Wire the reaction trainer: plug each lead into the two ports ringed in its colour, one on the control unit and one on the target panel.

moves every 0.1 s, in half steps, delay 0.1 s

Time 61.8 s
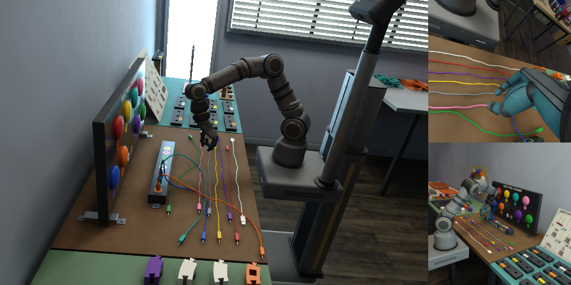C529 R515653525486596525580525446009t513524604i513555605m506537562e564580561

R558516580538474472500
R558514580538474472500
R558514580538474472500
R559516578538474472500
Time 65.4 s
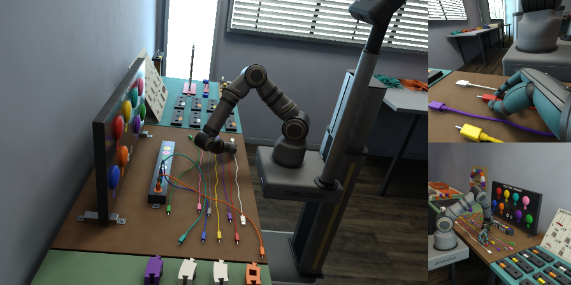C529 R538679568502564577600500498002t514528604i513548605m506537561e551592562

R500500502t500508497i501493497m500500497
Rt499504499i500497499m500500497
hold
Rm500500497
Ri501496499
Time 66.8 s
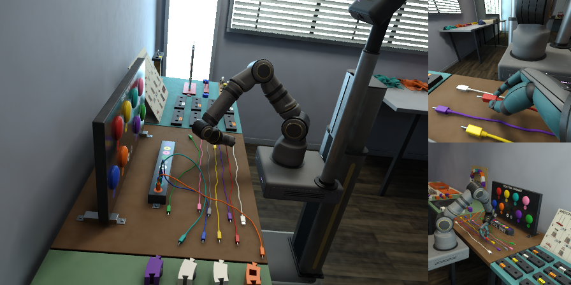C529 R533668562503573569599506490002t513528604i513549606m506537555e558585562

R441444444459524523500
R440452442457524523500
R438458440457524523500
R438466438459522523500t501505498i501494498
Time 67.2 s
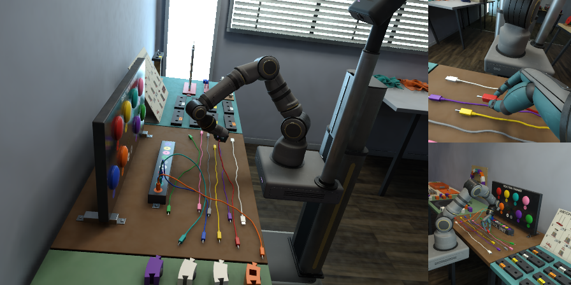C529 R524660553501586551596514476002t513529604i513549606m506537555e561583563

R437472435459522523500t501507498i501492497
R437478435459524523500t501505498i501494498
R435484433457524523500
R435486433459524523500t501506498i501494498
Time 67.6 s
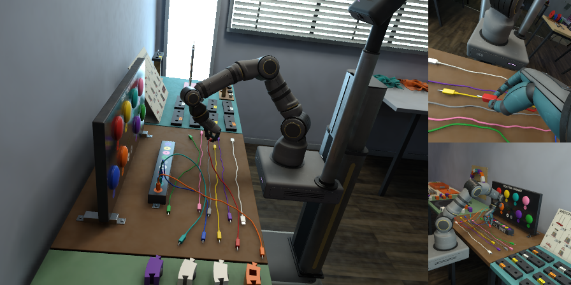C529 R514656542495595532590518461002t513528604i513549605m506537555e560584564

R433486431459524523500t501508498i501493498m500501499
R435488431459524523500t501509497i502492497m500501498
R435488431457522525500t501510497i502490497
R435488433457522525500t501511497i502489496
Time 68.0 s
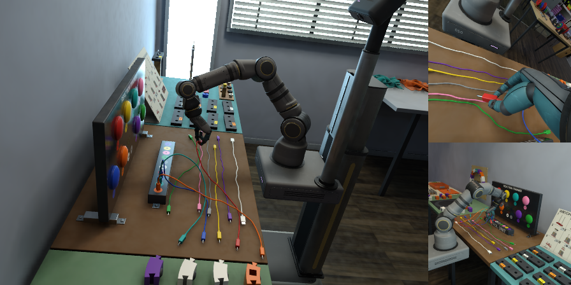C529 R504654531486598512582518446002t514529604i514549605m506538554e558586566

R435488433457524525500i501488496
R435488431459524523500
R435488431459524523500t501511496
R435488431459522523500m500500499
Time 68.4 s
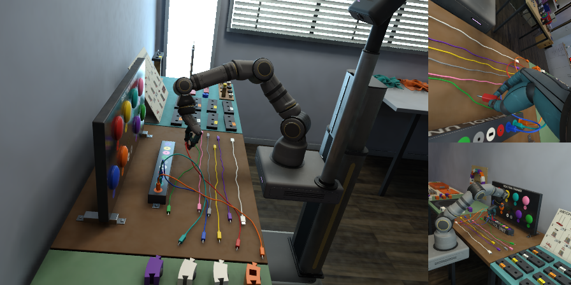C529 R494652519474596492572514432002t514529604i513548605m506538553e556589567

R435490431457524525500
R439500436457524525500
R442510440457524523500
R450532452459522523500
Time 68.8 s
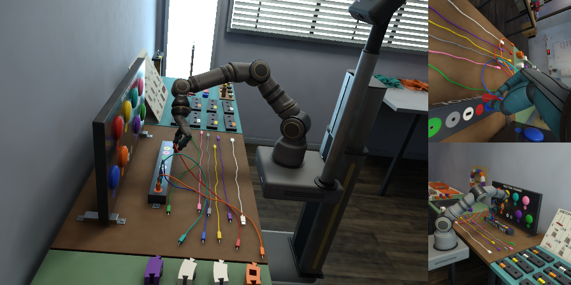C529 R483651508460589476562506422002t514529604i513548606m506538552e553592570

R458548464463520522500
R472558476472516517500
R484554487482510511500
R493538495
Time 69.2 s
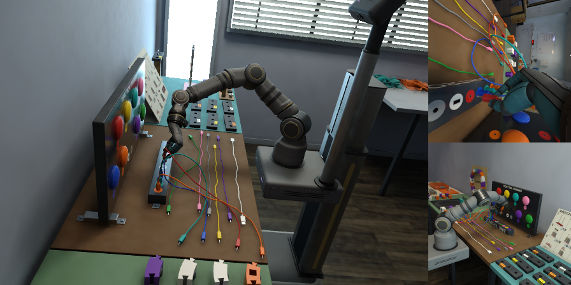C529 R476657502449578465553497415002t514529604i513548606m506538552e550598575

Rt500507498i501492497
Rt500504499i501495498m500500501
Rm500500502
hold
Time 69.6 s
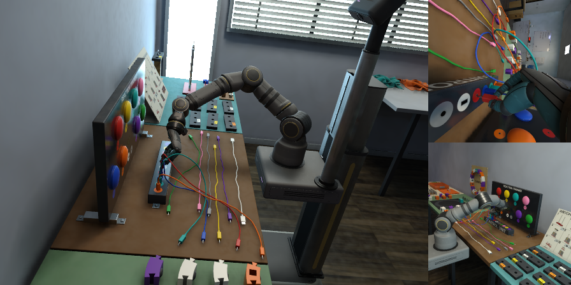C529 R476661501447576463552496415003t513528604i513549605m506538553e550600576

Rm500499502
hold
hold
R502498502496500501500
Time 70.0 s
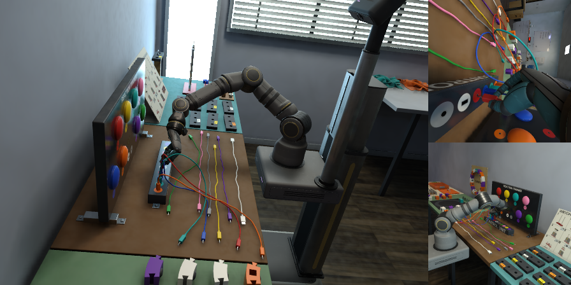C529 R476661501447577463552496415002t513528604i513549605m506537555e550600576

R504498503489500504500
R502502498
R499508494
R497510493
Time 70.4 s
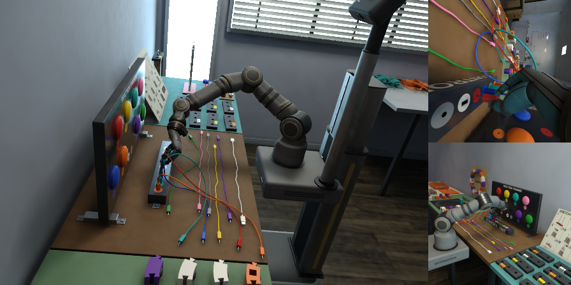C529 R476661501446574460552493415002t513528604i513549605m506537555e550602578

R497510495
R500508500
R500504500
hold
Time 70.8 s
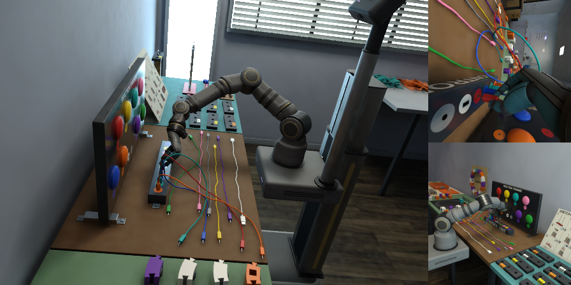C529 R476663500446574460552492415002t513528604i513549605m506537555e549602578

Rt502506498
Rt502507498i501493498
Rt502508498i501492498m500501499
Rt503512497i502488496
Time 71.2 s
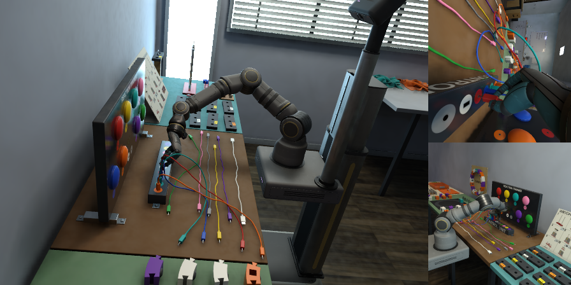C529 R476663500446574460552493415002t513529604i513549605m506537555e549603578

R500504502505500505500t504521491i504479490
R500506502513500508500t505531484i507470482
R500512502518500511500t505531483i507469481
R500514502520500512500m500500499
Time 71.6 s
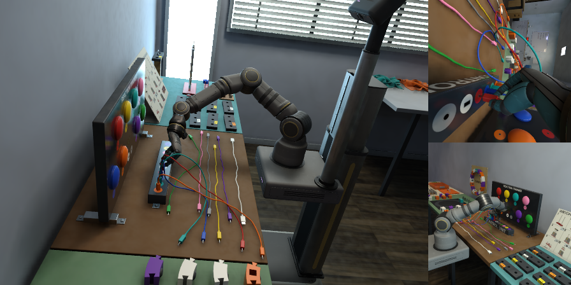C529 R476663501444574462552497415000t513530604i513548605m506538554e550601577

R498518502518500511500
R497518504515502509500i507469481
R497520506
R497520506
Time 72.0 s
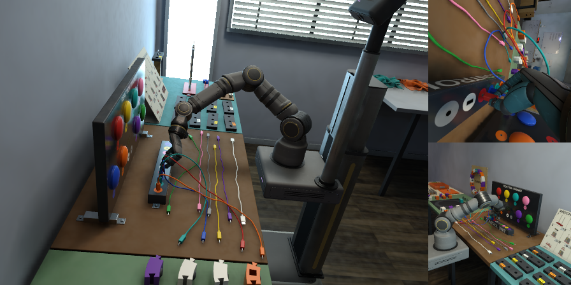C529 R476665501439573469552507415000t515531604i513548605m506538553e550598575

R495518505
R497514504
R497514504
R497514504
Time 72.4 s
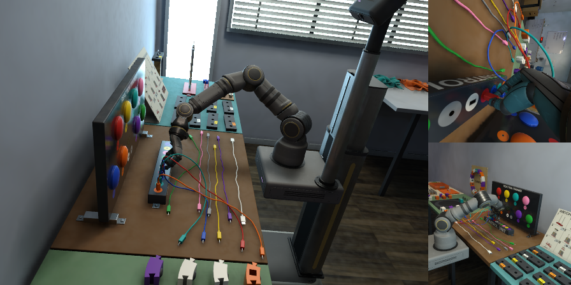C529 R476666501438573470552509415000t515531604i513549605m506538553e550598575

hold
hold
R497506504t501516494i503482493
R497498504t501500500i500499500
R499490506t500499500i499501500
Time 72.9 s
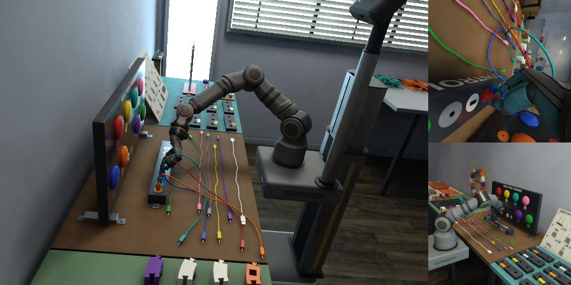C529 R476666501438573470552509415000t514531604i516550606m506538553e550598575

R507480507t501500500i497498499
R522462514502498498500t501500500i499498499
R539444521505496497500t500499500i500499499
R553432530516492491500t500493500i500504499m500500502
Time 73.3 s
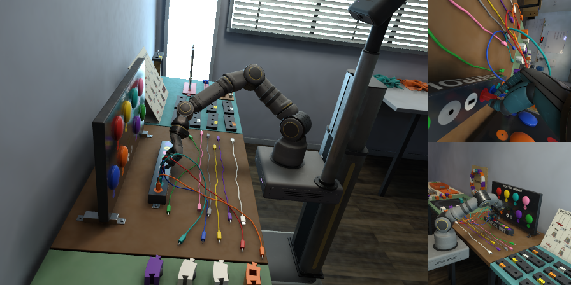C529 R477663502439574471552509415002t515530604i513551606m506538553e553595576

R563428536526486482500t499493500
R567442547535482476500m499499506
R568462561540482473500m499500504
R567482575542480473500m499501504
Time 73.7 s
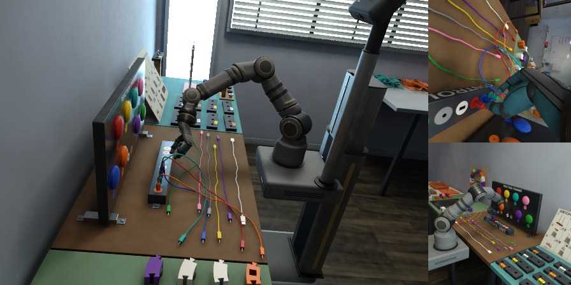C529 R487653508447582477559515420011t514523604i513556605m505537557e561585572

R568494584542480473500t499499501m500500502
R569502588542480471500m500500502
R571506590544480471500
R571508590544480471500m500500502
